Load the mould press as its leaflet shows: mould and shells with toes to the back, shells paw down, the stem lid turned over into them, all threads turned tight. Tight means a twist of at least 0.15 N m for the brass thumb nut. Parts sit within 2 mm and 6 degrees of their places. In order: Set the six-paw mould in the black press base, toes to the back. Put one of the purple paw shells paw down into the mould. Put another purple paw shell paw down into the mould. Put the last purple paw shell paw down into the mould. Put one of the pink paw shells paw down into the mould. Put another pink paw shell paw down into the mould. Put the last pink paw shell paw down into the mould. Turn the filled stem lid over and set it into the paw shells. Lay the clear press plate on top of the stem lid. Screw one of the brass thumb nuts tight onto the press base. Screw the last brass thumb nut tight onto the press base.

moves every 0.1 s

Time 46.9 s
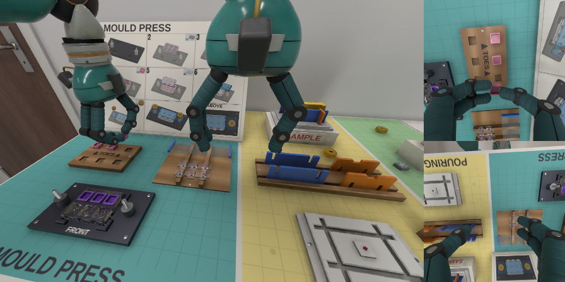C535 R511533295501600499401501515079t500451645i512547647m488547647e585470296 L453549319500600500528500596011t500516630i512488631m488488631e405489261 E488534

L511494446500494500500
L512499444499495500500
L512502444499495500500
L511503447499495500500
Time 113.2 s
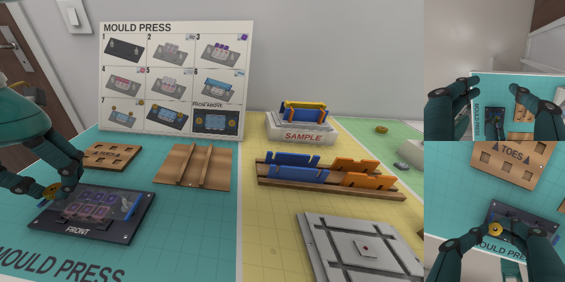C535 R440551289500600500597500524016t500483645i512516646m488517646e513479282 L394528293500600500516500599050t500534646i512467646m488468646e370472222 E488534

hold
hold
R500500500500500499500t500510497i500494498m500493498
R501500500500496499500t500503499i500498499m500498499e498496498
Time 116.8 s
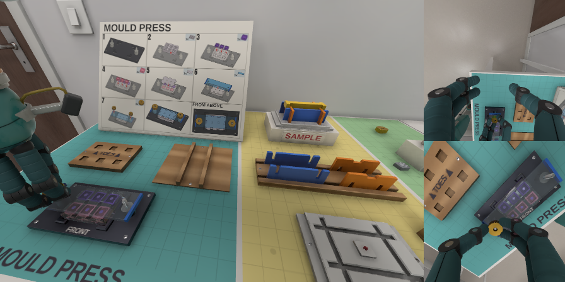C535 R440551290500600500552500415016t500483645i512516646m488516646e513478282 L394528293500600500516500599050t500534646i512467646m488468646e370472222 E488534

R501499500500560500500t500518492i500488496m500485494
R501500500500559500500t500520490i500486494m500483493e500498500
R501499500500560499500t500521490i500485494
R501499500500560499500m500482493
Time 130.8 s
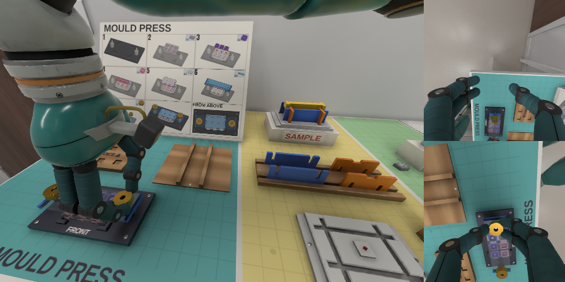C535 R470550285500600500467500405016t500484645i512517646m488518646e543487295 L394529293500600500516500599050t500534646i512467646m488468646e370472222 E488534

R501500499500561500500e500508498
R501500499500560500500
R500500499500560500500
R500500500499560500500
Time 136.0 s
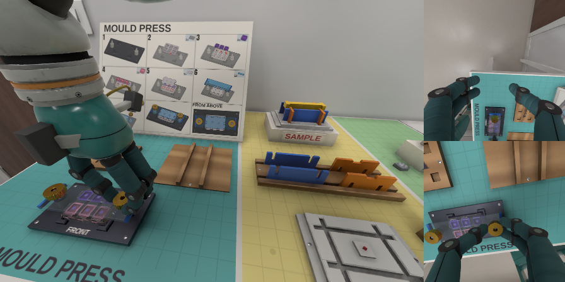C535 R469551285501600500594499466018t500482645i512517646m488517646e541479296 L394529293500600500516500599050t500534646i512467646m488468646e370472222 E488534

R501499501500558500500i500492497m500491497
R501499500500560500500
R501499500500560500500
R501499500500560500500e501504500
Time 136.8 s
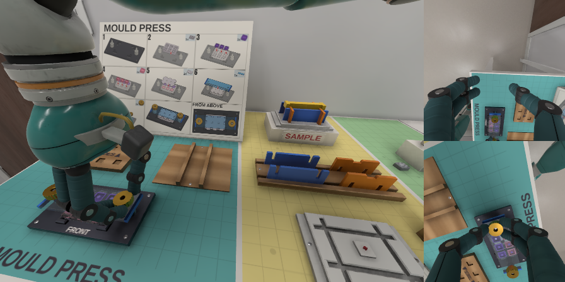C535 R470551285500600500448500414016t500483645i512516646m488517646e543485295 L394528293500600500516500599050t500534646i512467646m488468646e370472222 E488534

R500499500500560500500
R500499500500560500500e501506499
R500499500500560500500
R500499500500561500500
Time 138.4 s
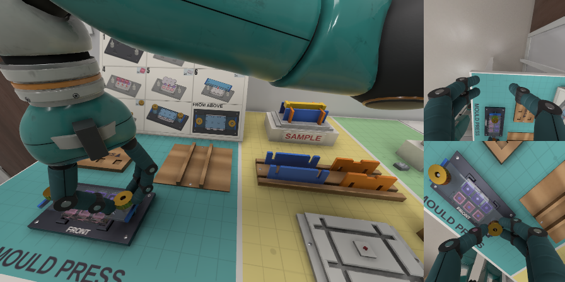C535 R469551284500600499582500557016t500482645i512516646m488516646e542506287 L394529293500600500516500599050t500534646i512467646m488468646e370472222 E488534

R501499501501536499500e498507495
R501500501500514499500
hold
hold
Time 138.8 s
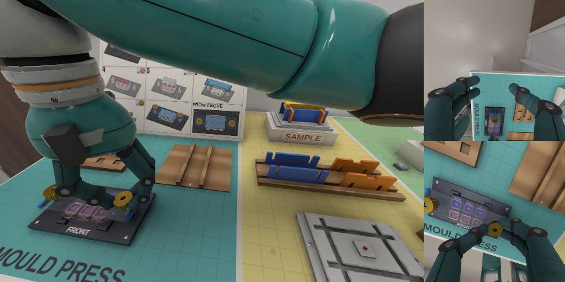C535 R469551285501600499596500527016t500482645i512515646m488516646e541508285 L394529293500600500516500599050t500534646i512467646m488468646e370472222 E488534

Rt500510496i500495498m500494498
R501499501500496500500t500503499i500498500m500498500
R501499500500476500500t500499500i500501500m500501500
R501500500501455500500t500498500i500502500m500502500
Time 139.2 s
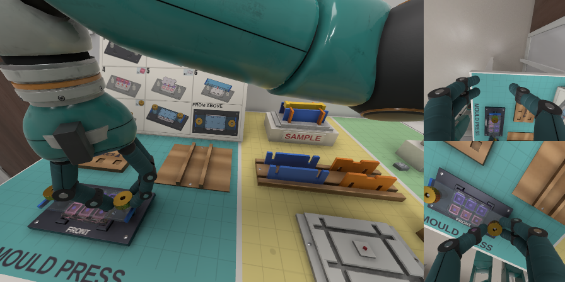C535 R469551285501600500588500548020t500480646i512517646m488517646e542507286 L394529293500600500516500599050t500534646i512467646m488468646e370472222 E488534

R501500500501444500500t500498500i500503500m500503500
R501500499500443500500
R501500499499444500500i500502500e503483509
R501500500500444500500
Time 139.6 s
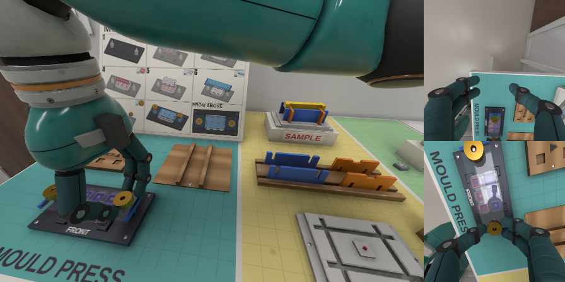C535 R469551284501600500522500597024t500478646i512519646m488519646e543501290 L394529293500600500516500599050t500534646i512467646m488468646e370472222 E488534

R501500500500443500500
R501500500500443500500
R500499500500444500500
R500500500500444500500t500499500i500501500m500501500
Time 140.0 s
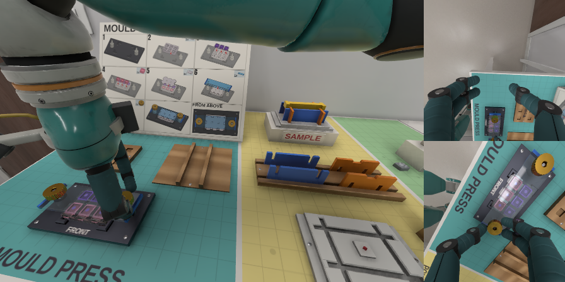C535 R469551284500600500442500582024t500478646i512519646m488520646e543495292 L394529293500600500516500599050t500534646i512467646m488468646e370472222 E488534

R501500501500444500500i500502500m500502500
R501500501500444500500
R500499500500443500500
R499500500500443500500e499487504
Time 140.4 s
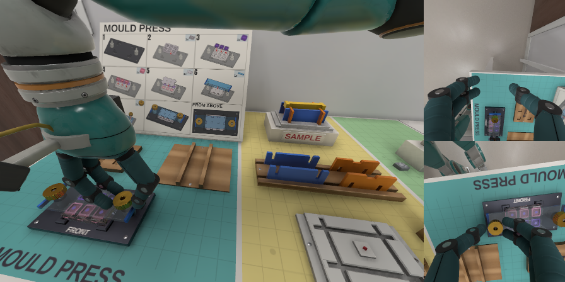C535 R470551285500600500401500511026t500478646i512521646m488521646e543491294 L394529293500600500516500599050t500534646i512467646m488468646e370472222 E488534

R500500501500444500500
R500500501500444500500
R500499501500444500500
R500500501500444500500
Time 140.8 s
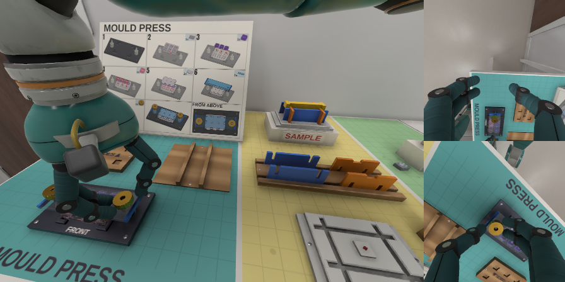C535 R470551285500600500425500434027t500478646i512521646m488521646e543486295 L394528293500600500516500599050t500534646i512467646m488468646e370472222 E488534

R499500500500444500500
R499500500500444500500
R499500500500444500500i500500501
R499500500500444500500e498490501
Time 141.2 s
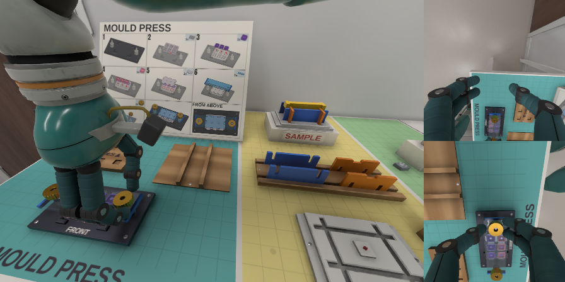C535 R469551285501600499499499400027t500478646i512522647m488521646e543483295 L394528293500600500516500599050t500534646i512467646m488468646e370472222 E488534

R499500500500444500500
R499500500501444500500
R499500499500444500500
R499499499500443500500t500505500i500495500m500497501
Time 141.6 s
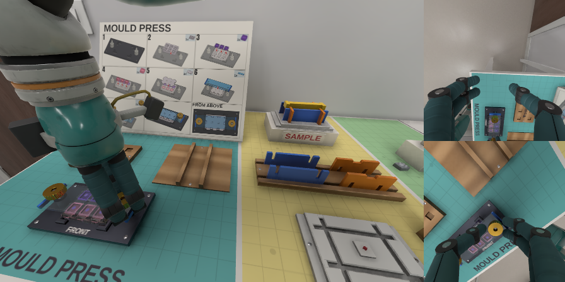C535 R469551285501600500573499432026t500478646i512521647m488521646e541480296 L394529293500600500516500599050t500534646i512467646m488468646e370472222 E488534

R500500499500443500500i500494500m500496501
R500500499500447500500t500505500m500495500
R500500500500467500500t500502499i500498499m500498499
R500500500500492500500t500507497i500495498m500496498
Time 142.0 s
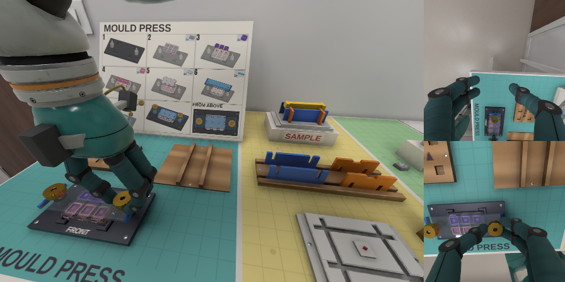C535 R469551285501600500599499485019t500481646i512517647m488518647e541479296 L394529293500600500516500599050t500534646i512467646m488468646e370472222 E488534

R500500500500523500500t500512495i500492496m500493497e501499500
R501500501500547500500t500513495i500491497m500492497
R501499501500558500500t500513495i500491497m500491497
R501499501500560500500
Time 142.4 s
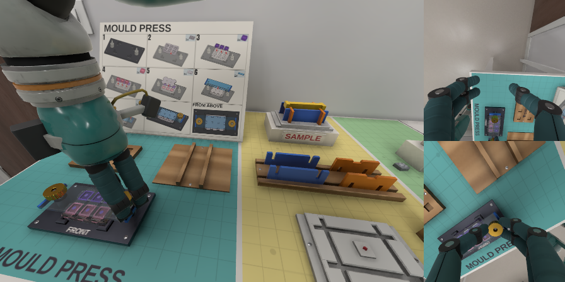C535 R469551285501600500568499426016t500483645i512516646m488517646e541480296 L394529293500600500516500599050t500534646i512467646m488468646e370472222 E488534

R501499500500560500500
R501499500500560500500e502504500
R501500500500560500500
R501499500500560500500
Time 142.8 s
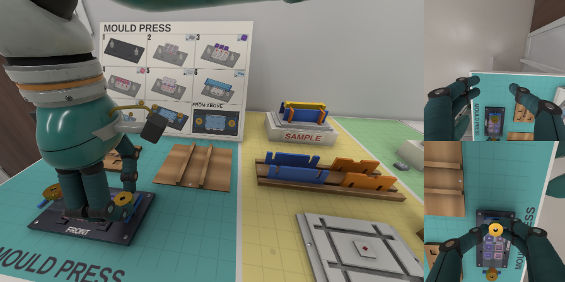C535 R469551285501600500486500401016t500483645i512516646m488517646e542483295 L394529293500600500516500599050t500534646i512467646m488468646e370472222 E488534

R501499500500560500500
R500500500500561500500
R500500500500560500500e501506499
R500499500500560500500
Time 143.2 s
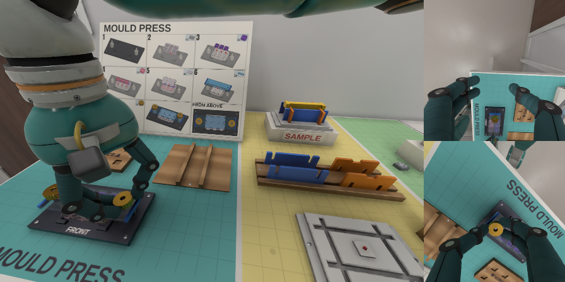C535 R470551285500600500414500449016t500483645i512516646m488517646e543486295 L394529293500600500516500599050t500534646i512467646m488468646e370472222 E488534

R500499500500560500500
R500499500500560500500
R500499501500560500500
R500500501500560500500
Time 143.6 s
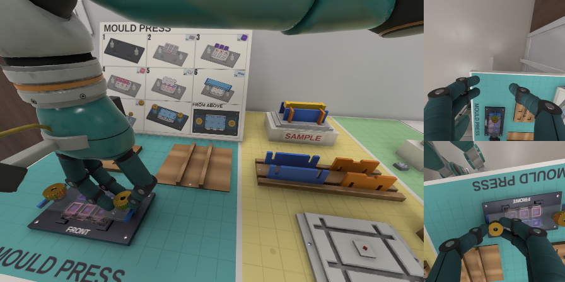C535 R470551284500600499406501535016t500483645i512516646m488517646e543491294 L394528293500600500516500599050t500534646i512467646m488468646e370472222 E488534

R500500501500561500500e500509497
R500499501500561500500
R500499501500560500500
R500500501500560500500
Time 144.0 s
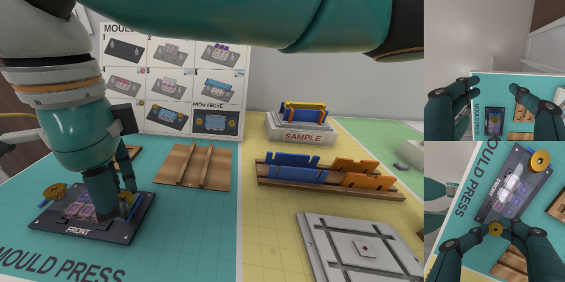C535 R469551284500600499469501595016t500483645i512516646m488517646e543496292 L394529293500600500516500599050t500534646i512467646m488468646e370472222 E488534

R500500502500560499500
R500499502500560499500e498511495
R500499502500560500500
R501500502500561500500
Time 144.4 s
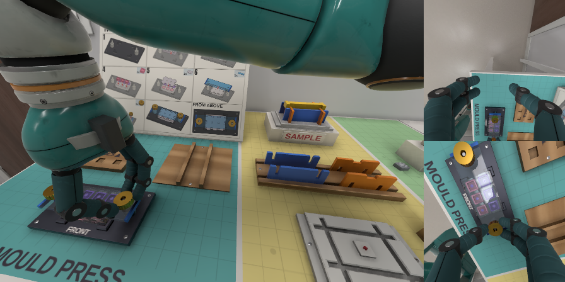C535 R469551284500600499554501584016t500482645i512515646m488517646e543501289 L394529293500600500516500599050t500534646i512467646m488468646e370472222 E488534

R501500502500560500500
R501499502500556499500
R501499501500536499500e498507496
hold
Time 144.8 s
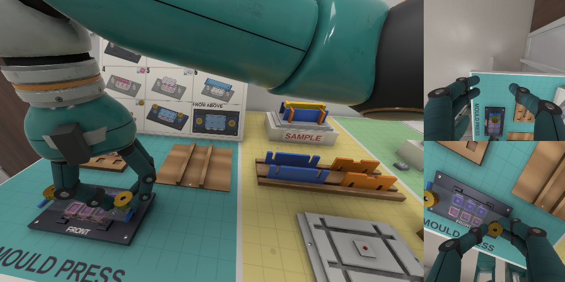C535 R469551284501600499594500534016t500482645i512515646m488516646e542507286 L394529293500600500516500599050t500534646i512467646m488468646e370472222 E488534

R501500501501502500500
hold
hold
Rt500510496i500494498m500494498
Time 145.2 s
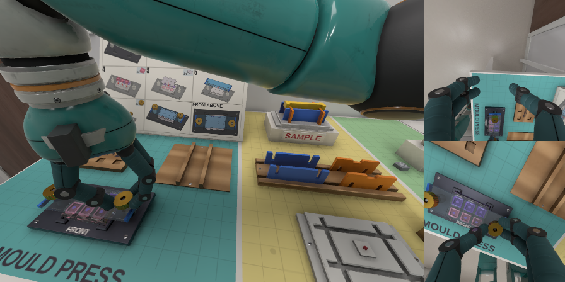C535 R469551285500600500594500533016t500482645i512515646m488516646e542507286 L394528293500600500516500599050t500534646i512467646m488468646e370472222 E488534

R501499501500496500500t500503499i500498499m500498499
R501499500500477500500t500499500i500501500m500501500
R501500500500455500500t500498500i500502500m500502500
R501500500500445500500t500497500i500503500m500504500
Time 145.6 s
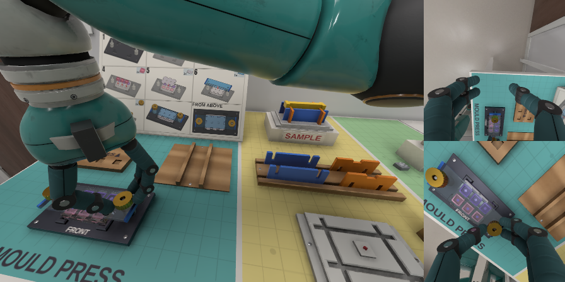C535 R469551285500600500571500570021t500479646i512517646m488518646e542505288 L394528293500600500516500599050t500534646i512467646m488468646e370472222 E488534

R501500499500444500500i500503500
R501500499500444500500m500502500e502483508
R501500499500444500500i500502500
R501499500500444500500i500502500
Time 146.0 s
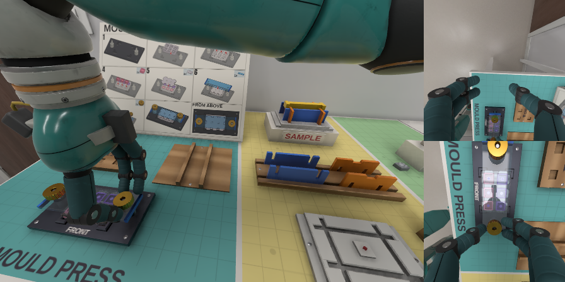C535 R469551284500600500496500600025t500478646i512520646m488520646e543498291 L394529293500600500516500599050t500534646i512467646m488468646e370472222 E488534

R500500500500444500500i500502500m500501500
R500500501500444500500
R501500501500445500500
R501500500500445500500
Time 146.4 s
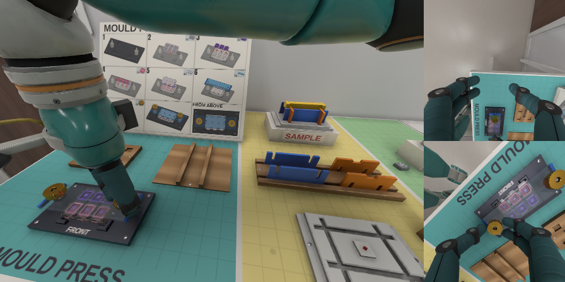C535 R470551285500600500424500565026t500478646i512521646m488521646e544493293 L394529293500600500516500599050t500534646i512467646m488468646e370472222 E488534

R500499500500444500500
R500499500500444500500
R500500501500444500500e499487503
R500500501500444500500
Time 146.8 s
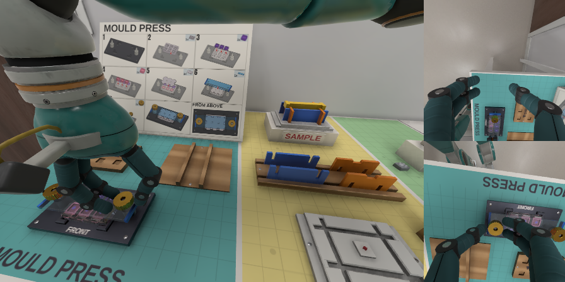C535 R470551285500600500401500487026t500478646i512521646m488521646e543489294 L394529293500600500516500599050t500534646i512467646m488468646e370472222 E488534

R500500501500444500500
R500500501500444500500
R499500501500445500500
R499500500500445500500
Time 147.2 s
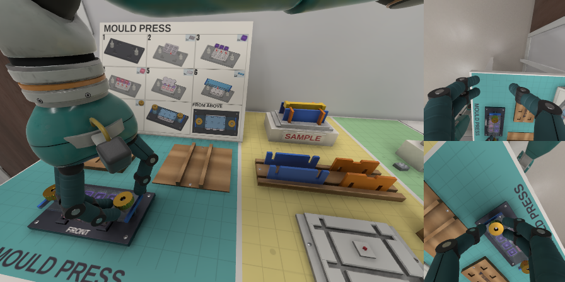C535 R469551285500600499442500418026t500478646i512521646m488521646e543485295 L394529293500600500516500599050t500534646i512467646m488468646e370472222 E488534

R499500500500444500500
R500500500500444500500
R499500500500444500500e498490502
R499500500501444500500
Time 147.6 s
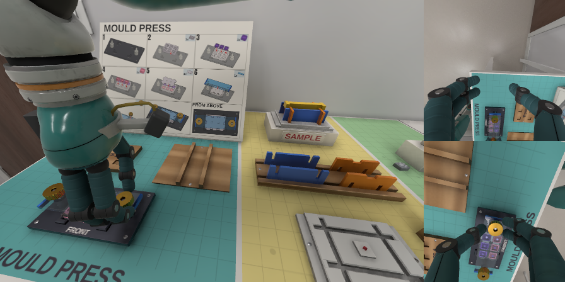C535 R469551285501600500522499402026t500478646i512521646m488521646e542482295 L394529293500600500516500599050t500534646i512467646m488468646e370472222 E488534

R499500500501445500500
R499499499500444500500
R500500499500444500500t500505500i500496500m500497500
R500500499500445500500i500495500m500496500
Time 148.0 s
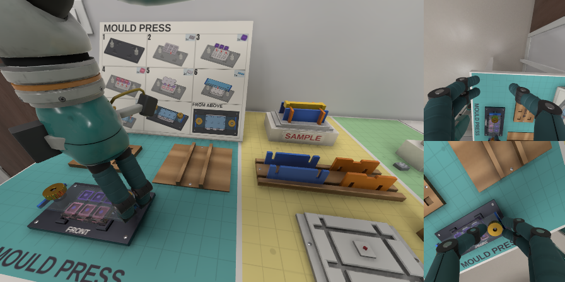C535 R469551285501600500587499450023t500480646i512520647m488520646e541479296 L394528293500600500516500599050t500534646i512467646m488468646e370472222 E488534

R500500500500448500500t500505500
R500500500500467500500t500500499i500496500m500496500
R500500500500492500500t500505498i500498499m500499499
R500500500500523500500t500510496i500495498m500495498
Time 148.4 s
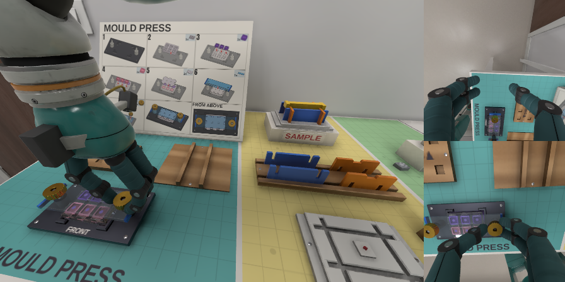C535 R469551285501600500598499481019t500481645i512516646m488518646e541478296 L394528293500600500516500599050t500534646i512467646m488468646e370472222 E488534

R500500501500547500500t500514495i500492497m500492497e501501500
R501500501500558500500
R501499500500560500500t500513495i500492497m500491497
R501499500500560500500
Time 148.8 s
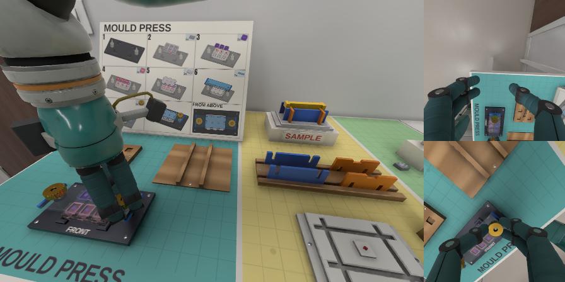C535 R469551285501600500551500414017t500483645i512516646m488518646e542480296 L394529293500600500516500599050t500534646i512467646m488468646e370472222 E488534

R501500500500560500500
R501500500500560500500e502504499
R501499500500560500500
R501499500500560500500
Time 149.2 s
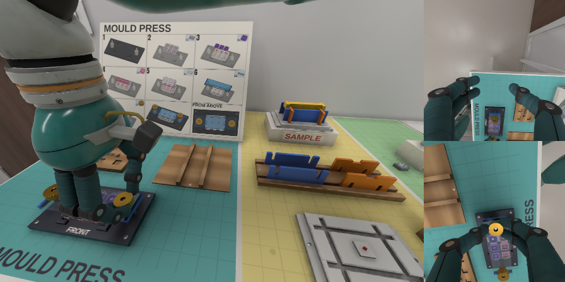C535 R470551285501600500465500406017t500483645i512516646m488518646e542483295 L394529293500600500516500599050t500534646i512467646m488468646e370472222 E488534

R501500500500560500500
R500499500500560500500
R500499500500560500500
R500500500500560500500e501507499
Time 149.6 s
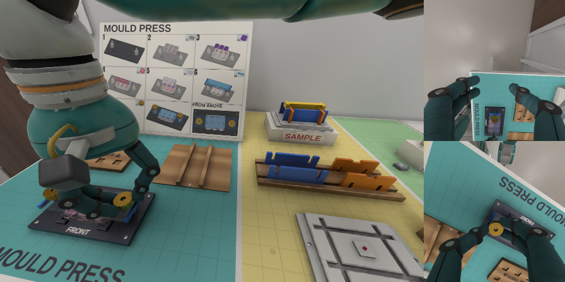C535 R470551285501600500405501468017t500483645i512516646m488518646e543487294 L394529293500600500516500599050t500534646i512467646m488468646e370472222 E488534

R500500500500560500500
R500499500500560500500
R500499500500561500500
R500500501500561500500
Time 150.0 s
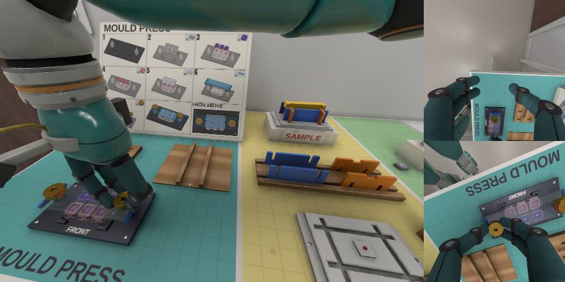C535 R470551284501600499416501554017t500483645i512516646m488517646e543491294 L394528293500600500516500599050t500534646i512467646m488468646e370472222 E488534

R500499501500560500500
R500499501500560500500e500509497
R500500501500560500500
R500500502500560500500
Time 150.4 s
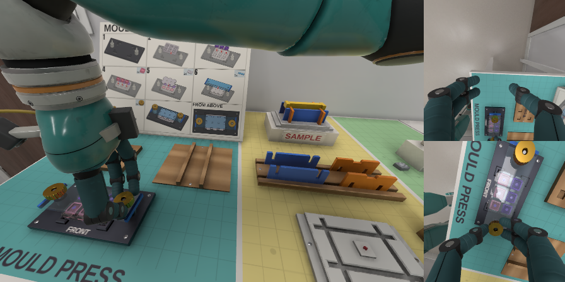C535 R469551284500600499489501599017t500483645i512516646m488517646e543496292 L394528293500600500516500599050t500534646i512467646m488468646e370472222 E488534

R500499502500560499500
R500500502500560499500
R500500502500560500500e499513494
R501499502500561500500
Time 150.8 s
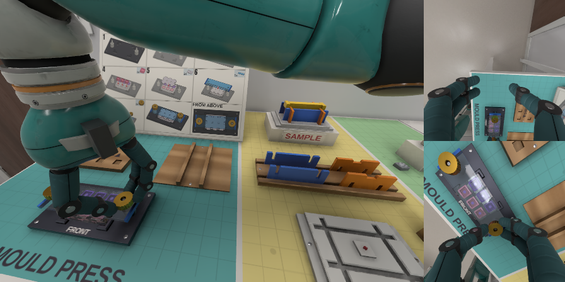C535 R469551284500600499571501571017t500483645i512516646m488517646e543503289 L394529293500600500516500599050t500534646i512467646m488468646e370472222 E488534

R501499502500557499500
R501500502500535499500
R501500501501513500500
hold
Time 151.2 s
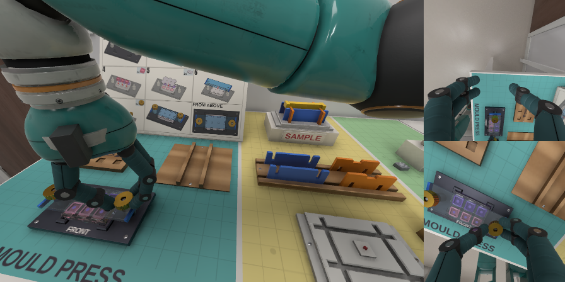C535 R469551284500600500594500534017t500483645i512516646m488517646e542507287 L394528293500600500516500599050t500534646i512467646m488468646e370472222 E488534

hold
Rt500509497i500494498m500494498
R501499501500496499500t500503499i500498499m500498499
R501499501500475499500t500499500i500501500m500501500
R501500500500453500500t500498500i500502500m500502500
